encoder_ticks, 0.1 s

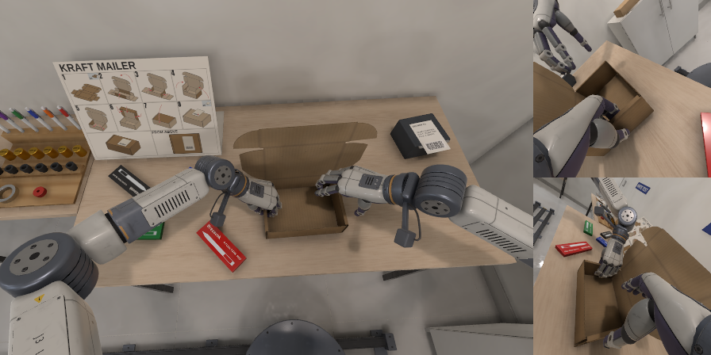R joints 46 50 -56 118 65 -53 -1, 487 -92 142, 9 15 -98, 51 84 18, 92, tips 15 -6 124, 21 100 126, 4 102 125, -12 102 122, -28 99 105. L joints 66 38 -88 86 105 -54 -62, 510 95 31, 0 0 -100, 12 99 0, 5, tips 15 -43 124, 21 -64 125, 4 -62 124, -13 -59 122, -27 -62 109. Torso joints 723. Base. Camera 253 86 728, 47 -1 -88, -5 -100 -2
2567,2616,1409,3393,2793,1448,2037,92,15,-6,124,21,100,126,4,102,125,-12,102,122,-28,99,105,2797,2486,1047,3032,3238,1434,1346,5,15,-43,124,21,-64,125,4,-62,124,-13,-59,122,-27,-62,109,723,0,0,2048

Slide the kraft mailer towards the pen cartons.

2567,2616,1409,3393,2793,1449,2037,71,15,7,124,21,93,125,4,90,125,-12,91,122,-28,89,109,2797,2486,1047,3032,3239,1435,1346,8,15,-40,124,21,-67,125,4,-65,124,-13,-62,122,-27,-65,109,723,0,0,2048
